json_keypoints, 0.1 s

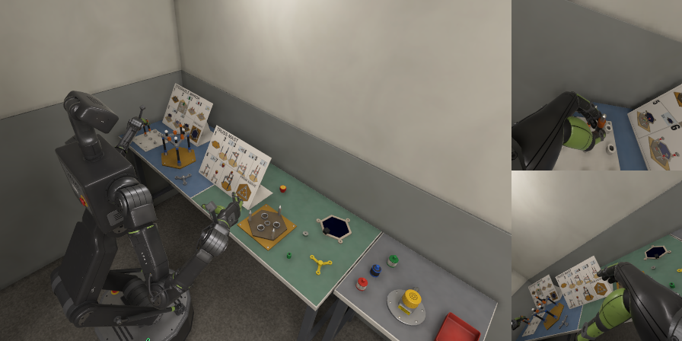R 276 -380 377, 23 92 -31, 97 -25 0, 96, tips 15 -12 123, 21 106 124, 4 106 125, -13 107 122, -28 104 102. L 530 672 136, 76 22 -61, 28 -96 0, 6, tips 15 -36 125, 24 -56 125, 6 -58 125, -10 -40 60, -21 -40 54. Base. Camera -196 -995 1141, 57 54 -63, 71 -70 4
{"right": {"points": [248.4, -490.4, 413.8, 220.3, -365.5, 376.8, 332.7, -394.1, 376.6], "thumb": [15.0, -12.1, 123.0], "index": [21.1, 105.7, 124.2], "middle": [4.0, 106.3, 125.3], "ring": [-12.5, 106.7, 121.6], "little": [-28.1, 104.4, 102.2]}, "left": {"points": [438.6, 645.4, 209.3, 533.4, 659.6, 136.0, 526.0, 684.7, 135.9], "thumb": [15.0, -36.3, 124.5], "index": [23.8, -56.5, 125.2], "middle": [5.8, -58.2, 124.6], "ring": [-9.9, -40.3, 60.0], "little": [-21.2, -39.8, 54.2]}, "base": [0.0, 0.0, 0.000]}

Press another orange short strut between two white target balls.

{"right": {"points": [248.3, -490.7, 413.5, 220.3, -365.7, 376.7, 332.7, -394.4, 376.6], "thumb": [14.9, -12.0, 123.1], "index": [21.1, 105.6, 124.2], "ring": [-12.6, 106.7, 121.6]}, "left": {"points": [445.7, 614.7, 237.9, 539.8, 628.0, 163.9, 534.8, 647.4, 163.8], "thumb": [15.9, -44.7, 122.1], "index": [22.9, -52.3, 123.7], "middle": [5.7, -55.3, 123.3], "ring": [-9.9, -41.1, 58.3], "little": [-20.3, -40.5, 53.2]}, "base": [0.1, -0.2, 0.000]}
